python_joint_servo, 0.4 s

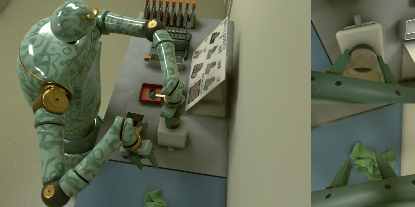R joints 62 69 -37 132 110 -125 -173, 470 -333 177, 39 -10 -92, 92 -2 39, 54. L joints 112 -7 -103 66 132 -97 77, 527 -89 135, 2 0 -100, 41 91 1, 57. Torso joints 223. Base. Camera 616 -855 1238, -13 60 -79, 98 18 -2
right.servo_j([1.088, 1.196, -0.648, 2.311, 1.925, -2.186, -3.017])
right.gripper.move(0.054)
left.servo_j([1.960, -0.130, -1.793, 1.159, 2.307, -1.688, 1.350])
left.gripper.move(0.057)
torso.move(0.223)
base.move(0.000, 0.000, 0.000)

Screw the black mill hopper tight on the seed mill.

right.servo_j([1.082, 1.201, -0.643, 2.311, 1.921, -2.179, -3.023])
left.servo_j([1.835, -0.129, -1.606, 1.139, 2.198, -1.881, 0.451])
left.gripper.move(0.051)
base.move(0.000, 0.000, -0.001)
